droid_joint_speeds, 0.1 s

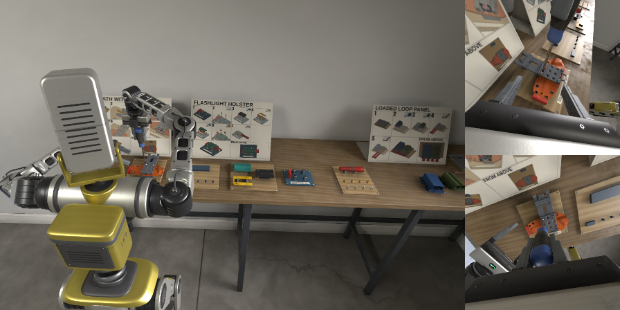R joints 104 0 -86 59 -80 101 65, 495 33 190, 1 0 -100, -7 -100 0, 29. L joints 45 49 -43 105 -84 60 -37, 477 104 87, 23 -79 -57, -96 -28 0, 80. Torso joints 382. Base. Camera -571 -389 916, 80 0 -60, 3 -100 4

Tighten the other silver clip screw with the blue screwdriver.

[-0.01, -0.10, 0.04, -0.08, -0.09, 0.08, -2.07, 0.82, -0.01, 0.01, 0.00, 0.01, 0.00, 0.00, 0.00, 0.28, 0.000, 0.000, 0.000, 0.00]
